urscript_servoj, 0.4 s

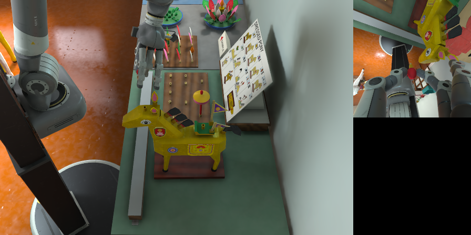R joints 26 7 12 114 -44 100 66, 369 -143 443, -43 -11 -89, -23 -95 23, 19, tips 0 -23 175, 30 99 175, 0 20 177, -30 99 175. Torso joints 824. Base. Camera -23 -949 1266, 35 52 -78, 82 -57 -1
servoj([0.4462, 0.1253, 0.2030, 1.9941, -0.7727, 1.7390, 1.1587])
rq_move(223)
set_thumb([0.000, -0.023, 0.175])
set_index([0.030, 0.099, 0.175])
set_middle([0.000, 0.020, 0.177])
set_ring([-0.030, 0.099, 0.175])
set_torso([0.824])
set_base([0.000, 0.000, 0.0000])

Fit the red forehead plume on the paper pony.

servoj([0.5889, -0.0020, 0.0575, 2.0434, -0.6936, 1.6387, 1.1347])
rq_move(248)
set_thumb([0.000, -0.012, 0.171])
set_middle([0.000, 0.005, 0.171])
set_base([0.000, 0.000, 0.0001])
